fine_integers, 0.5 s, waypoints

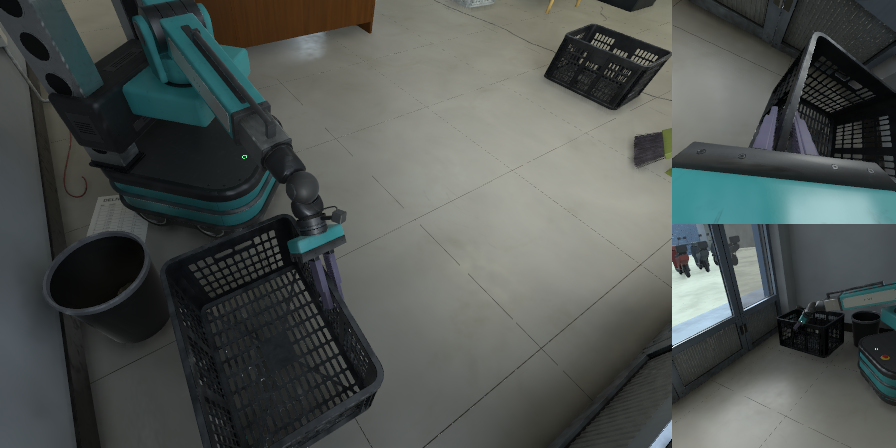R 623 -512 314, 42 -56 -72, -58 -77 26, 24. Camera 676 -866 1032, -10 62 -78, 97 22 5
62315,-51200,31395,24551,-6852,8232,2357

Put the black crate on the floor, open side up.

56472,-64645,29962,24384,-6030,7658,0
